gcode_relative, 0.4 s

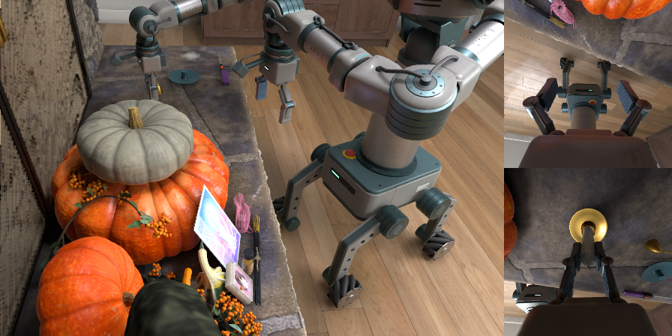R 620 -421 109, 0 1 -100, -6 -100 -1, 22. L 452 -12 253, 0 0 -100, 0 -100 0, 96. Base. Camera 889 631 737, -40 -65 -65, -88 47 7

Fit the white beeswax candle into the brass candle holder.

T1 G91 G1 X-0.7 Y0.2 Z-20.2 A0.0 B0.0 C0.0 S0.3
